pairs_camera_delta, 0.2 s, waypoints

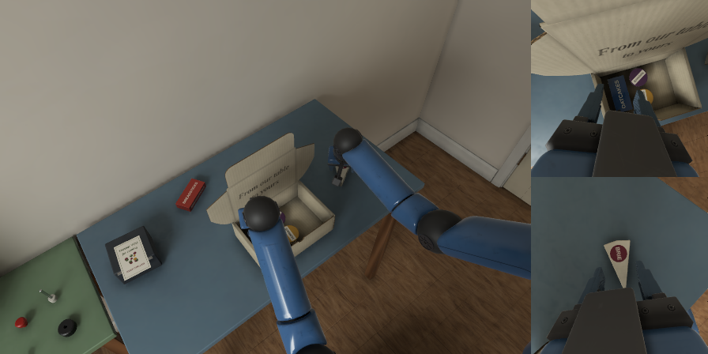R 249 -34 1192, 14 27 95, 98 10 -17, 58. L -21 108 991, -6 14 99, 98 -16 8, 56. Base. Camera 1000, -8 -61 -79

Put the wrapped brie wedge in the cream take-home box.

R: position x=+0 y=+0 z=+0 rotation rx=+0.1 ry=+0.4 rz=-0.3 | L: position x=-88 y=+22 z=-48 rotation rx=+10.0 ry=+15.3 rz=+18.1 | base forward=+0 left=+0 turn_left=+0.0
